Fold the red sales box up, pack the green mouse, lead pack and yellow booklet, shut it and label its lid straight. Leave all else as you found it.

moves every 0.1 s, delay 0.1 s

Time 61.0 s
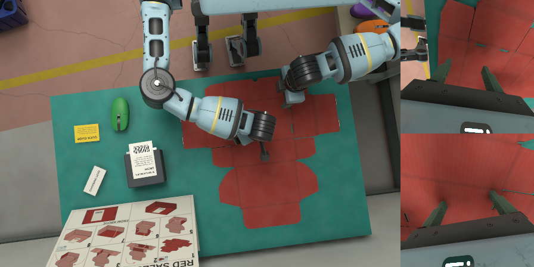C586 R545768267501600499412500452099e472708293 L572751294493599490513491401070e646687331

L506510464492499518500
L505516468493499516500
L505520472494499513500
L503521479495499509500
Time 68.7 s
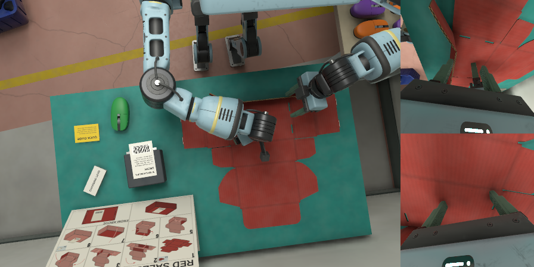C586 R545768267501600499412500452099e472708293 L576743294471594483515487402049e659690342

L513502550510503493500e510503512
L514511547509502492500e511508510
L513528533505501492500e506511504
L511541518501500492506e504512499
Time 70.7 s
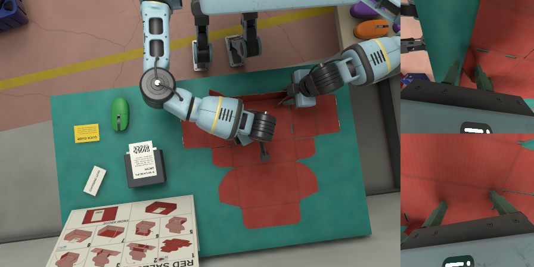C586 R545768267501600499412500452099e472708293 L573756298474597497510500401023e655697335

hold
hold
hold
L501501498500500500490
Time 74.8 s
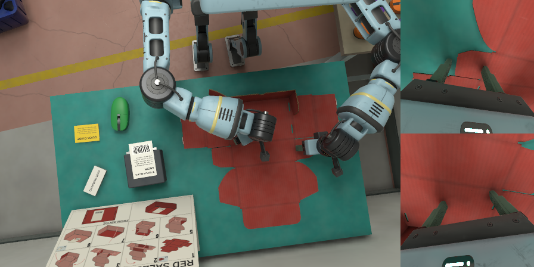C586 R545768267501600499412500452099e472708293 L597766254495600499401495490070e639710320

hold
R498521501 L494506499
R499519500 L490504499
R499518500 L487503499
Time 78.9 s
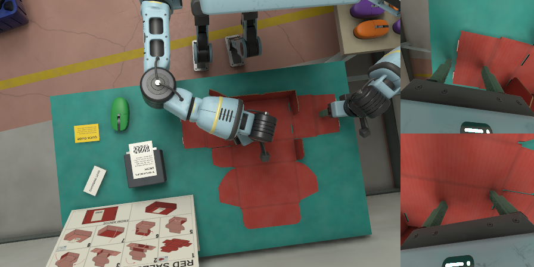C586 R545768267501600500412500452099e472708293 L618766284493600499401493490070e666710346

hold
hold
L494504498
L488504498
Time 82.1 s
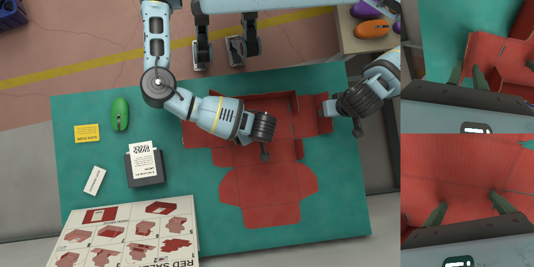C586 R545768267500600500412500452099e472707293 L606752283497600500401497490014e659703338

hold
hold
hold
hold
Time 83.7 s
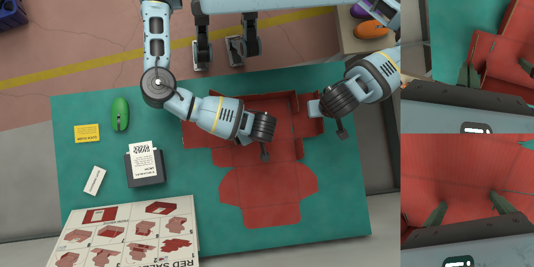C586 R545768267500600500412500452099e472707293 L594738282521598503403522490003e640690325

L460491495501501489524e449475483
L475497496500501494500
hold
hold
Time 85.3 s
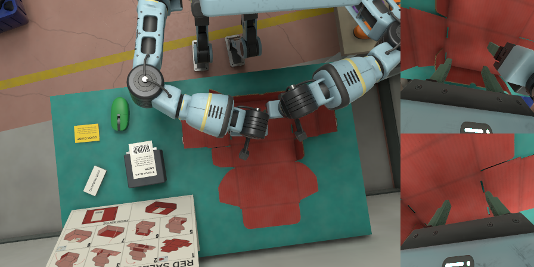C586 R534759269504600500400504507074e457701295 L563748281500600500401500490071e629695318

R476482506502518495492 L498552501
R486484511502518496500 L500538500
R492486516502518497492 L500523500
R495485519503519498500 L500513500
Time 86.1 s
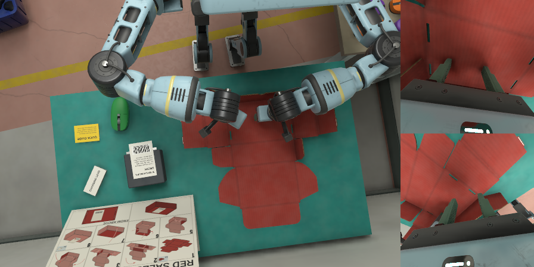C586 R523745282514599501420511559043e440695302 L562766281500600500401500490071e629703316

R494495522504519499496
R494498521504519499500
R495500521504519499496
R497501521503519499500
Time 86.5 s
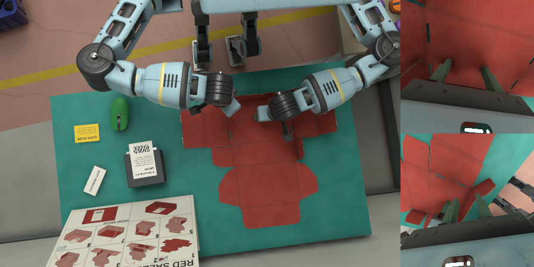C586 R520743292516599501441508580035e435692305 L562766281500600500401500490071e629703316

R499503521503518500495
R500504522504518500500e497493504
R501505523504519499500e499493504
R502507523504519499500e500494503
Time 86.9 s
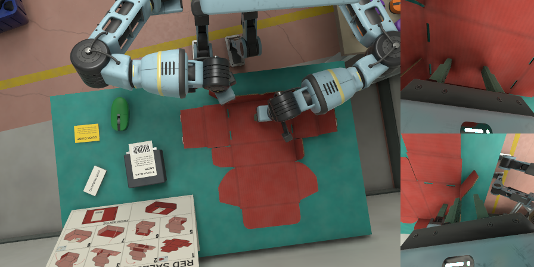C586 R520744302517599501465505594030e433690307 L562766281500600500401500490071e629703316

R503508522504518500500
R503507517503513500500
R502505510502508500500
R500503504501504500500
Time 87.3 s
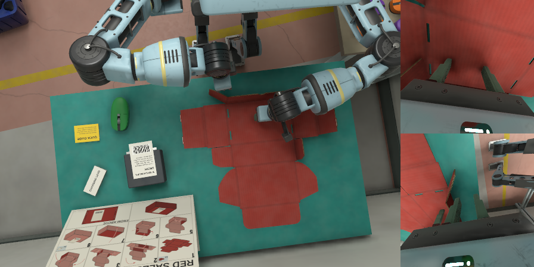C586 R521747311517598501488501599030e434688307 L562766281500600500401500490071e629703316

R500502500
hold
hold
hold
hold
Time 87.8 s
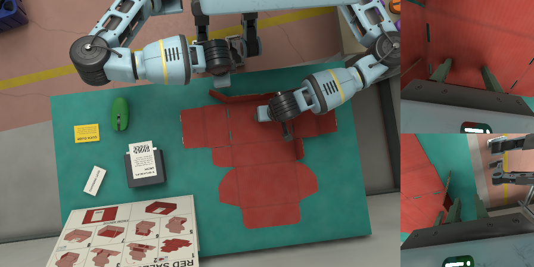C586 R521747312517598501490500599030e434688307 L562766281500600500401500490071e629703316

R500501497
R500501496
hold
R500501498
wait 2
R499507499500500501500 L501516500
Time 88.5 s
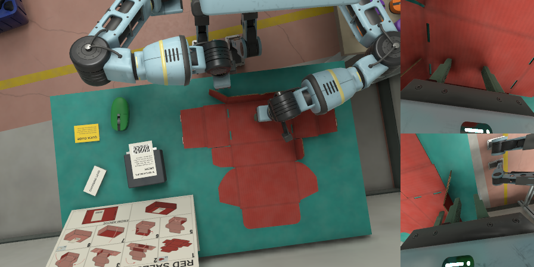C586 R521747312517598501490500599030e434688307 L562766281500600500401500490071e629703316

R498517501499500502503 L501515500
R494528500497500503500 L502515501
R489537495495501505514e502508496
R485535488493501505500
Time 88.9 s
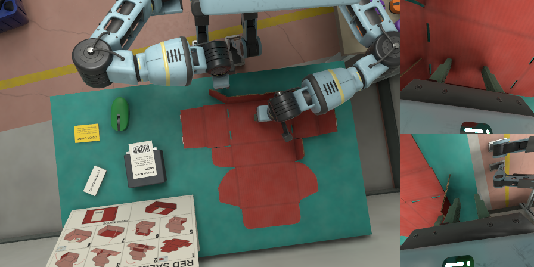C586 R519756312514599498490503599040e435691305 L562766281500600500401500490071e629703316

R484525481491501503516
R486514474493501501500
R491507469497500500511
R502501468502500497500
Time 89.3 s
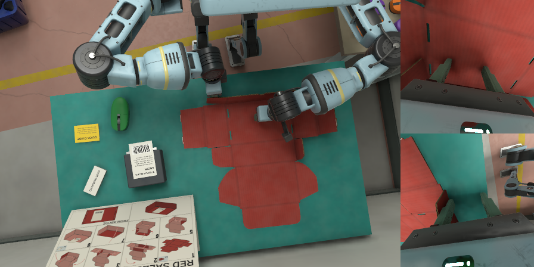C586 R513765303510599488491513599068e431695306 L562766281500600499401500490071e629703316

R513497472508499493500
R523492480510498491500
R528488488509498490497e510502494
R531487495506499492500
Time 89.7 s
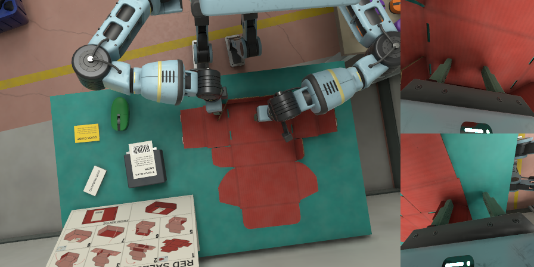C586 R519763294520598499490503599069e433698304 L562766281500600499401500490071e629703316

R532487500503500496478
R528492503
R521496503500500499469
R513499501
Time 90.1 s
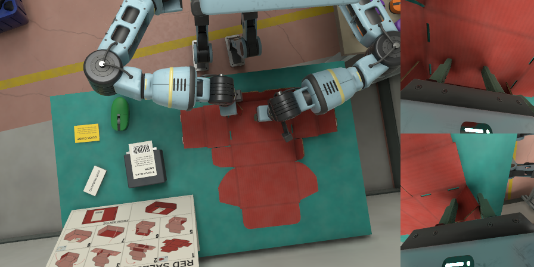C586 R531758294525597503490500599039e442697301 L562766281500600499401500490071e629703316

R505500498
hold
R500501498
R500501498500500500490
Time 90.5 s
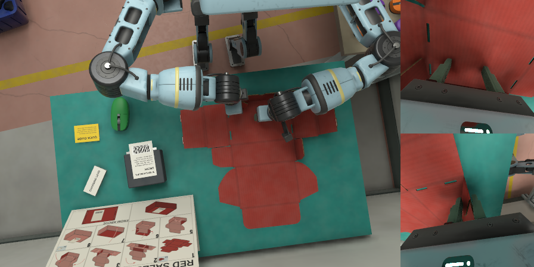C586 R533758294526597503490500599023e443697300 L562766281500600499401500490071e629703316

hold
R500501498500500500497
hold
hold
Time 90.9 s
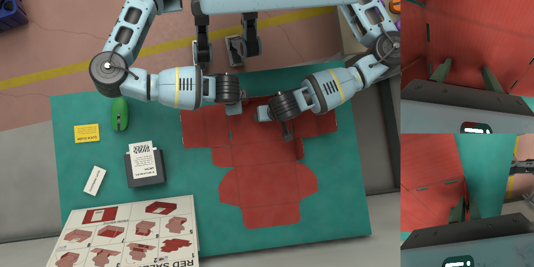C586 R533758294526596502490500599010e442697300 L562766281500600499401500490071e629703316

hold
R499495498500500501515
R498487496500500502535
R495476493500497502500
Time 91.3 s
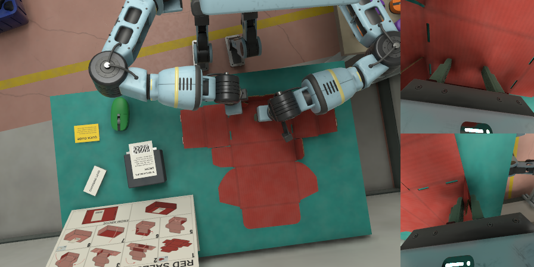C586 R533755293525597502490500599031e443695301 L562766281500600499401500490071e629703316

R492471489499494502519e497484506
R491476486497489503500e497487505
R491485484496484503506
R492493482496482503500
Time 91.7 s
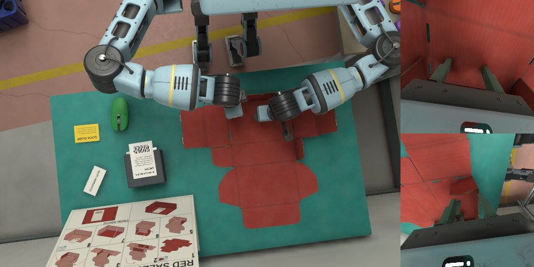C586 R529745288521598502474504596057e442691302 L562766281500600499401500490071e629703316

R492499481496481502506
R493502480496481502500
R494502480496481502506
R495501480497481502500
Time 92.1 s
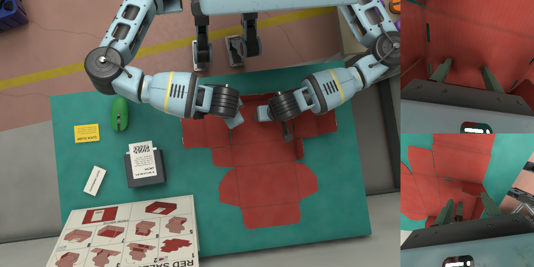C586 R525745280518598502447508585069e442693301 L562766281500600499401500490071e629703316

R495501480497481503505
R496502480497481502500
R496503480497481502500e505501498
R496503479497481502500
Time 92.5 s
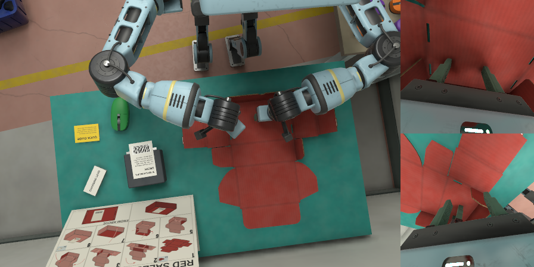C586 R523745272514599502425510566074e444695300 L562766281500600499401500490071e629703316

R496502479497481502500
R497503479497481502500
R496504479497481502500
R496506478498481501500
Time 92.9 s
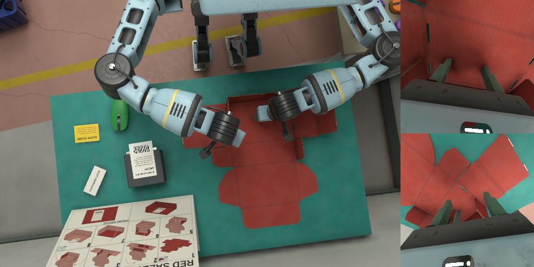C586 R521746263511599501409510541074e447697299 L562766281500600499401500490071e629703316

R497507478498481501496
R497510478497480502500
R497513477497480502500
R497516477498481502500
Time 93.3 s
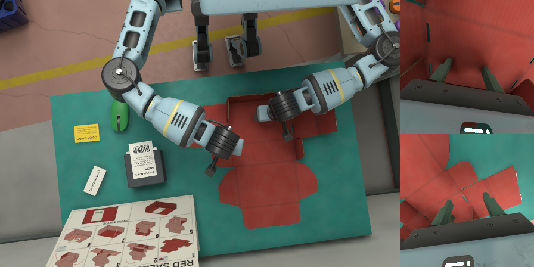C586 R520750254509600501401509512070e451700297 L562766281500600499401500490071e629703316

R498522478499482502500
R498535482499486501500
R499544488499490501500e503518498
R499536494
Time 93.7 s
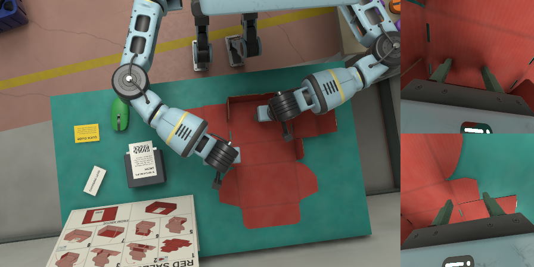C586 R519764247507600501401507491070e455707295 L562766281500600499401500490071e629703316

R501521497
R501510499
hold
R501506499500500499500
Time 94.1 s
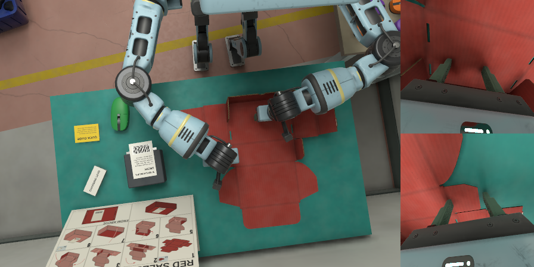C586 R519768247506600501401506490070e456709295 L562766281500600499401500490071e629703316

hold
hold
R505505500 L501515500
R510503501 L500515500
R512503501
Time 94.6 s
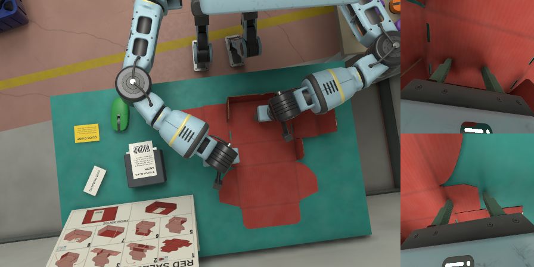C586 R519768247505600500401505490071e457709294 L562766281500600499401500490071e629703316

R511503501
R507501500
R507499500
R507496500
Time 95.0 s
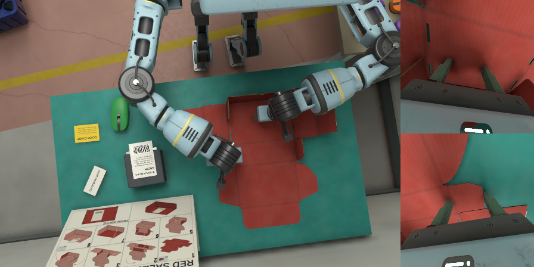C586 R521768247505600500401505490072e458709294 L562766281500600500401500490071e629703316

R507492500
R508488501
R510485501
R514483501
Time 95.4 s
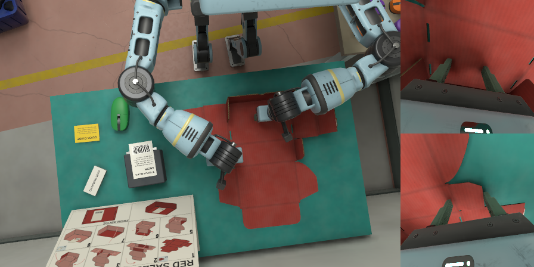C586 R521764247505600500401505490072e458707294 L562766281500600500401500490071e629703316

R517482502
R521483502501500498507
R527486503501500496500
R541492504501500490500
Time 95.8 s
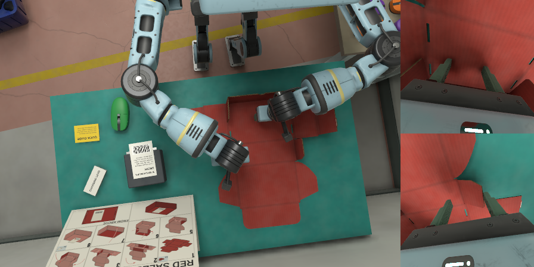C586 R526755248504600500401504490073e464702294 L562766281500600500401500490071e629703316

R553502505502500483500
R553522505503499479500
R541542504504499480500
R518547501503501486500
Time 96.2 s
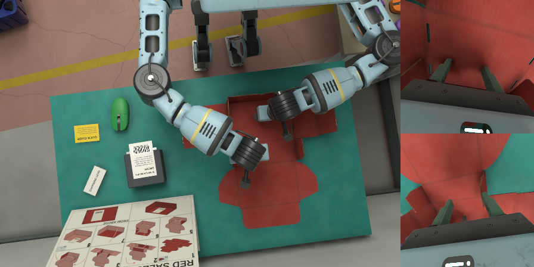C586 R546754250523597502403523489070e470709293 L562766281500600499401500490071e629703316

R510521499501501490500
R504509499
hold
R502505499
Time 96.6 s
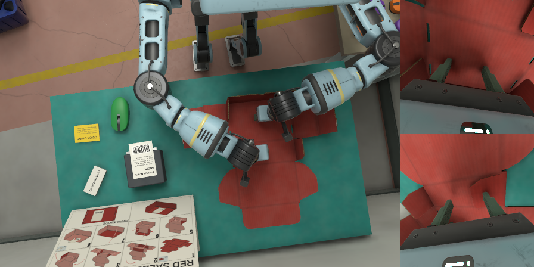C586 R549763250533594503406533491070e468713293 L562766281500600500401500490071e629703316

hold
R501503499
R498495499500500501500
R492487498500500504493e499484501
R479485493503499509500e506482500
R468488489507498514482
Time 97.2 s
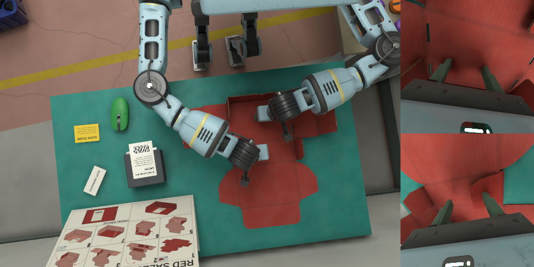C586 R546759250529596503405529490063e469708293 L562766281500600500401500490071e629703316

R467495487511498515500
R471497488513498513473
R479501492512498512500
R487501494508499512481
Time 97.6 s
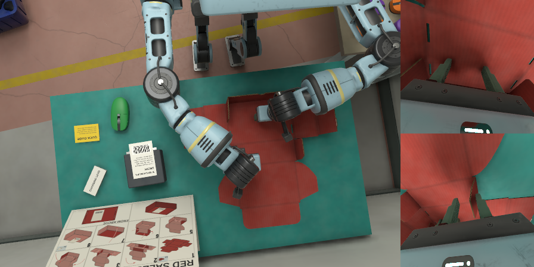C586 R533757245509598520401511491024e481707294 L562766281500600500401500490071e629703316

R494501497505499509500
R497501499502500506500
hold
hold
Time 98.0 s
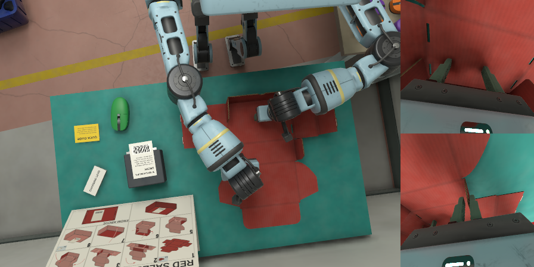C586 R530756245498597526400500490012e490707295 L562766281500600500401500490071e629703316

hold
R500501498500500500488
hold
hold
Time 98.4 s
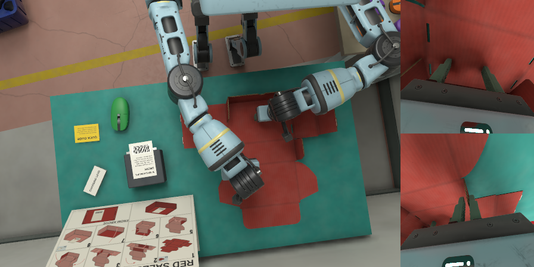C586 R530756244497597525400500490003e490707295 L562766281500600500401500490071e629703316

hold
R501501498499500500500
R501500499496500499500
R500498501491500499500
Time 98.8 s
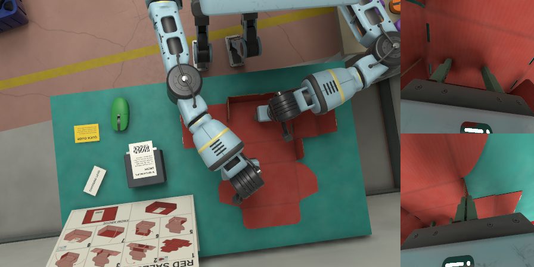C586 R530756245497597523401499490002e487706295 L562766281500600500401500490071e629703316

R500496503487500498500
R500495505486500498500
R499494509485500498500
R499493515484500498500
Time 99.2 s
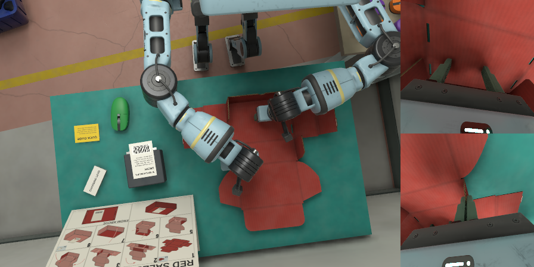C586 R529754247499600501400499490002e469701294 L562766281500600500401500490071e629703316

R498494522487500498500
R498496527493500499500
R498501529499500500500
R498505528502500500500e488496503
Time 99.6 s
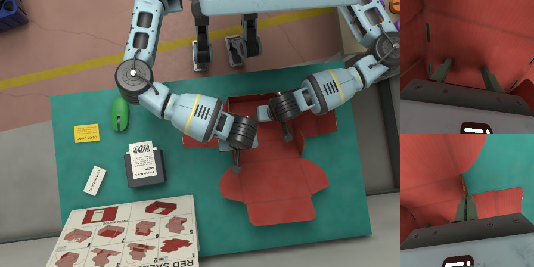C586 R528752257501599483401500490003e457697296 L562766281500600500401500490071e629703316

R498509528
R498512526
R498516525
R499519523
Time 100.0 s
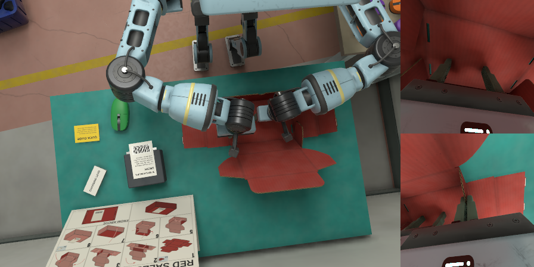C586 R527755267501599483400500490003e452697297 L562766281500600500401500490071e629703316

R499519518
R500515512
R500511506
R500507503
